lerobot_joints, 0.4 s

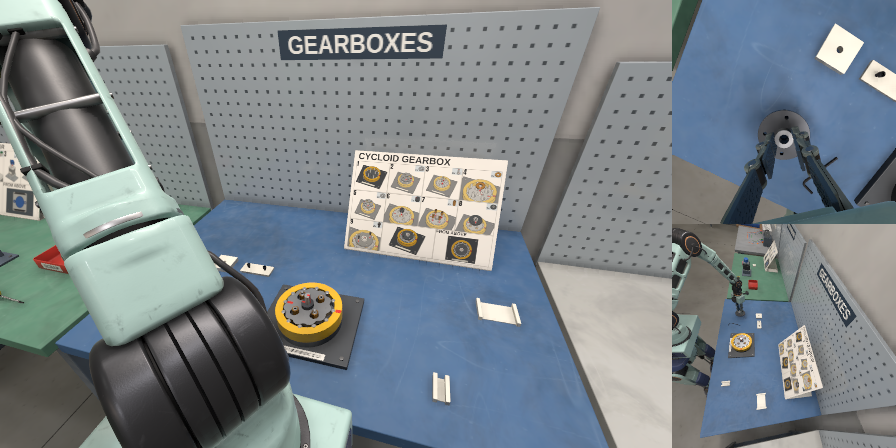R joints -59 43 -9 104 12 34 -3, 331 387 57, 0 0 -100, 72 -69 0, 27. Torso joints 442. Base. Camera -72 -148 584, 80 25 -54, 28 -96 -3
{"j1.pos": -59.3, "j2.pos": 42.6, "j3.pos": -9.3, "j4.pos": 104.2, "j5.pos": 11.6, "j6.pos": 34.0, "j7.pos": -3.2, "grip.pos": 20, "t1.pos": 441.7, "forward.pos": 0.0, "left.pos": 0.0, "turn_left.pos": 0.0}

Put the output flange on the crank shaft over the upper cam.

{"j1.pos": -57.9, "j2.pos": 30.9, "j3.pos": -10.7, "j4.pos": 108.3, "j5.pos": 8.4, "j6.pos": 41.6, "j7.pos": -5.5, "grip.pos": 12, "t1.pos": 441.8, "forward.pos": 0.0, "left.pos": 0.3, "turn_left.pos": 0.0}
